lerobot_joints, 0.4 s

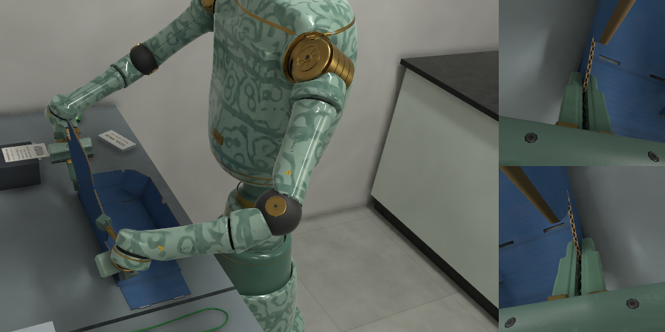R joints 38 32 -50 66 112 -77 -55, 465 -166 46, -3 66 -75, 99 -7 -10, 3. L joints 38 36 -55 70 113 -70 -54, 460 169 46, 0 -66 -75, -99 -11 10, 3. Torso joints 399. Base. Camera 731 1132 945, -44 -73 -52, -88 45 12
{"right_j1.pos": 37.8, "right_j2.pos": 32.4, "right_j3.pos": -50.2, "right_j4.pos": 66.5, "right_j5.pos": 112.2, "right_j6.pos": -76.6, "right_j7.pos": -54.8, "right_grip.pos": 2, "left_j1.pos": 38.4, "left_j2.pos": 35.8, "left_j3.pos": -55.0, "left_j4.pos": 69.8, "left_j5.pos": 113.3, "left_j6.pos": -70.4, "left_j7.pos": -54.3, "left_grip.pos": 2, "t1.pos": 399.0, "forward.pos": 0.0, "left.pos": 0.0, "turn_left.pos": 0.0}

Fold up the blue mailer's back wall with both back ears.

{"right_j1.pos": 29.9, "right_j2.pos": 37.5, "right_j3.pos": -49.0, "right_j4.pos": 81.6, "right_j5.pos": 93.0, "right_j6.pos": -59.7, "right_j7.pos": -76.4, "right_grip.pos": 0, "left_j1.pos": 29.9, "left_j2.pos": 40.4, "left_j3.pos": -52.0, "left_j4.pos": 84.4, "left_j5.pos": 93.2, "left_j6.pos": -54.2, "left_j7.pos": -75.5, "left_grip.pos": 0, "t1.pos": 399.2, "forward.pos": 0.2, "left.pos": 0.1, "turn_left.pos": 0.0}
